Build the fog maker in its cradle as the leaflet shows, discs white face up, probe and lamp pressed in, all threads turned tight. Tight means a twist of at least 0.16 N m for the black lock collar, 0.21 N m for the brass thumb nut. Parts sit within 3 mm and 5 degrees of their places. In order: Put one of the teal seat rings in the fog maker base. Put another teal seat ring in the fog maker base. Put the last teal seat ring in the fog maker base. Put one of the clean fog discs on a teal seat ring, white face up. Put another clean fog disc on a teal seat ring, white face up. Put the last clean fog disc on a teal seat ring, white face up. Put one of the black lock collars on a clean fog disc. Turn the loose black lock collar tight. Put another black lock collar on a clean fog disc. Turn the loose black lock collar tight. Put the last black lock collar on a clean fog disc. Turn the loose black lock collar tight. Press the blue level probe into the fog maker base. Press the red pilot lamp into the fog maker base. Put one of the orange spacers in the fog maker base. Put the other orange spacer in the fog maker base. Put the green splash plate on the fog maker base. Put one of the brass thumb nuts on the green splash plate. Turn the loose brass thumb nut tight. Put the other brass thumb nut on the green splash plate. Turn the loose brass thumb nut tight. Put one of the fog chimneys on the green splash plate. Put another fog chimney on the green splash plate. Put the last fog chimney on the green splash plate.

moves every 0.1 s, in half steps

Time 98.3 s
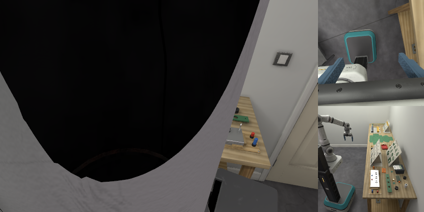C535 R441601377500600501544500590110e484505305

B525500428
B529498418
B530498410
R500502503 B530499405
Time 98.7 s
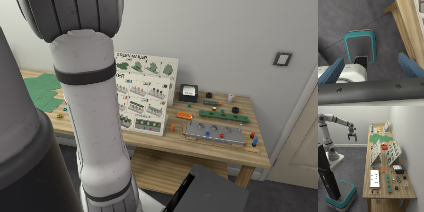C535 R445601393500600500559500581110e475505313

B533497398
B537494395
R501504514 B536497394
B536498390
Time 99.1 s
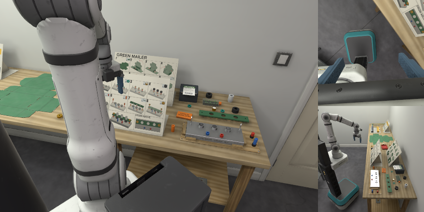C535 R455602411500600500576500565110e467505324

B541493388
B544490394
B538499406
B537498397
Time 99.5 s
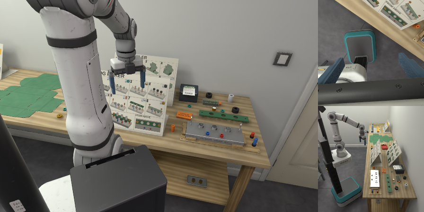C535 R473601425500600500591500541110e460505340

B539490407
B537492413
B533498417
B532493419
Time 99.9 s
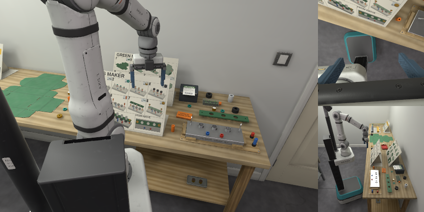C535 R491601434500600500599500516110e457505356

B532488433
B527492436
B524493438
R487494491 B524488449
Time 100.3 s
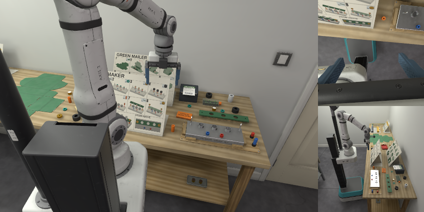C535 R506600439501600501600499496110e458505370

B520488452
B515490456
B513489461
B512486472
